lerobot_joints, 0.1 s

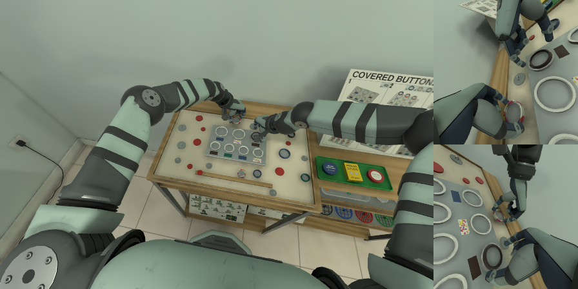R joints 108 25 52 96 33 15 -45, 569 -84 54, 0 -1 -100, 91 41 0, 38, tips 12 5 105, 12 74 105, 5 37 59, -9 34 52. L joints 96 6 47 51 16 -26 -72, 648 14 36, -1 -1 -100, -57 82 0, 27, tips 13 -10 105, 13 -63 105, 5 -37 61, -8 -34 55. Torso joints 754. Base. Head 10 57. Camera 126 12 623, 53 9 -84, 17 -98 0
{"right_j1.pos": 107.7, "right_j2.pos": 25.0, "right_j3.pos": 52.2, "right_j4.pos": 96.5, "right_j5.pos": 32.7, "right_j6.pos": 14.6, "right_j7.pos": -45.3, "right_grip.pos": 47, "right_thumb_x.pos": 12.4, "right_thumb_y.pos": 4.8, "right_thumb_z.pos": 104.6, "right_index_x.pos": 12.4, "right_index_y.pos": 73.8, "right_index_z.pos": 105.4, "right_middle_x.pos": 5.4, "right_middle_y.pos": 37.2, "right_middle_z.pos": 58.9, "right_ring_x.pos": -8.5, "right_ring_y.pos": 34.4, "right_ring_z.pos": 51.7, "left_j1.pos": 96.2, "left_j2.pos": 5.6, "left_j3.pos": 46.7, "left_j4.pos": 51.3, "left_j5.pos": 15.6, "left_j6.pos": -25.8, "left_j7.pos": -72.5, "left_grip.pos": 33, "left_thumb_x.pos": 13.1, "left_thumb_y.pos": -10.4, "left_thumb_z.pos": 104.5, "left_index_x.pos": 12.8, "left_index_y.pos": -62.8, "left_index_z.pos": 105.2, "left_middle_x.pos": 5.3, "left_middle_y.pos": -36.8, "left_middle_z.pos": 61.5, "left_ring_x.pos": -8.5, "left_ring_y.pos": -34.0, "left_ring_z.pos": 54.8, "t1.pos": 753.8, "forward.pos": 0.0, "left.pos": 0.0, "turn_left.pos": 0.0, "pan.pos": 10.0, "tilt.pos": 57.0}

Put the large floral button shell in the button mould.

{"right_j1.pos": 110.6, "right_j2.pos": 31.5, "right_j3.pos": 50.1, "right_j4.pos": 102.6, "right_j5.pos": 31.8, "right_j6.pos": 15.4, "right_j7.pos": -47.4, "right_grip.pos": 46, "right_thumb_x.pos": 12.4, "right_thumb_y.pos": 5.6, "right_thumb_z.pos": 104.6, "right_index_x.pos": 12.4, "right_index_y.pos": 72.8, "right_index_z.pos": 105.4, "right_middle_x.pos": 5.4, "right_middle_y.pos": 37.0, "right_middle_z.pos": 61.2, "right_ring_x.pos": -8.5, "right_ring_y.pos": 33.4, "right_ring_z.pos": 55.7, "left_j1.pos": 101.5, "left_j2.pos": 9.3, "left_j3.pos": 48.6, "left_j4.pos": 64.8, "left_j5.pos": 18.7, "left_j6.pos": -16.6, "left_j7.pos": -67.5, "left_grip.pos": 14, "left_thumb_x.pos": 13.1, "left_thumb_y.pos": -22.2, "left_thumb_z.pos": 103.8, "left_index_x.pos": 13.7, "left_index_y.pos": -52.1, "left_index_z.pos": 103.8, "left_middle_x.pos": 5.3, "left_middle_y.pos": -36.7, "left_middle_z.pos": 58.9, "left_ring_x.pos": -8.5, "left_ring_y.pos": -34.0, "left_ring_z.pos": 52.0, "t1.pos": 753.8, "forward.pos": -0.2, "left.pos": 0.1, "turn_left.pos": 0.0, "pan.pos": 10.0, "tilt.pos": 57.0}
